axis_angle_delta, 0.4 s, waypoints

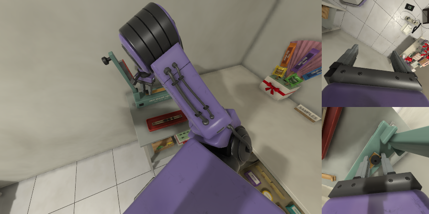R 518 -352 90, 0 0 -100, 92 39 0, 34. L 459 401 302, 0 0 -100, 0 100 0, 94. Head -45 52. Camera 103 -53 582, 43 -44 -79, -71 -71 0

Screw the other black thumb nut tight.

right position: 0.0 0.0 0.0; rotation: 0.00 0.00 1.00 58.4; gripper: 3.9
left position: 0.0 0.0 0.0
head: 0.1 0.0
